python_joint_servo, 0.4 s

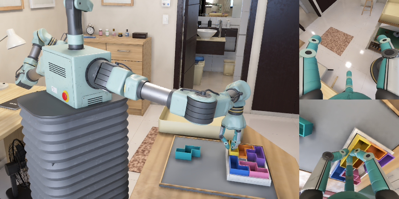R joints 61 79 -64 94 -130 107 -145, 409 -534 67, -1 -1 -100, 57 -82 0, 0, tips 0 -9 147, 6 4 146, -6 4 146. L joints -21 56 77 112 -119 119 -129, 312 539 272, 75 -34 -56, -15 -92 35, 142, tips 0 82 147, 71 -41 147, -71 -41 147. Torso joints 329. Base. Camera -563 -1094 655, 63 69 -34, 74 -67 2
right.servo_j([1.072, 1.374, -1.125, 1.635, -2.268, 1.868, -2.533])
right.gripper.move(0.000)
right.move_thumb(0.000, -0.009, 0.147)
right.move_index(0.006, 0.004, 0.146)
right.move_middle(-0.006, 0.004, 0.146)
left.servo_j([-0.368, 0.982, 1.346, 1.955, -2.078, 2.085, -2.249])
left.gripper.move(0.142)
left.move_thumb(0.000, 0.082, 0.147)
left.move_index(0.071, -0.041, 0.147)
left.move_middle(-0.071, -0.041, 0.147)
torso.move(0.329)
base.move(0.000, 0.000, 0.000)

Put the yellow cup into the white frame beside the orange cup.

right.servo_j([1.042, 1.368, -1.128, 1.628, -2.257, 1.824, -2.512])
right.gripper.move(0.006)
right.move_thumb(0.000, 0.006, 0.138)
right.move_index(-0.007, -0.009, 0.135)
right.move_middle(0.010, -0.010, 0.134)
